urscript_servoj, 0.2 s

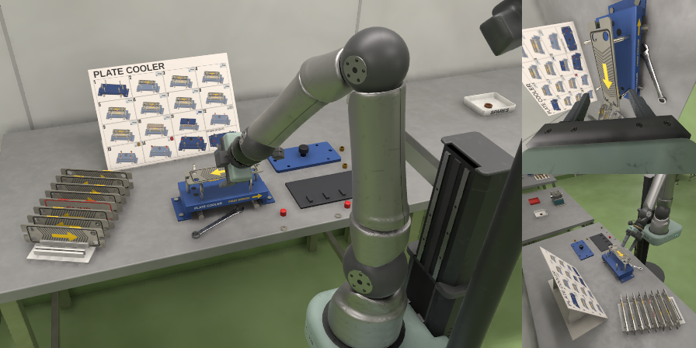R joints 58 4 -8 137 43 -9 68, 212 -445 155, 19 -69 -70, 5 72 -69, 72. Torso joints 462. Camera 461 558 856, -27 -77 -57, -95 32 2
servoj([1.0199, 0.0722, -0.1336, 2.3945, 0.7425, -0.1508, 1.1883])
rq_move(89)
set_torso([0.462])

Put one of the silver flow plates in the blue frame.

servoj([1.0365, 0.1089, -0.2472, 2.2371, 0.6712, 0.2778, 1.2253])
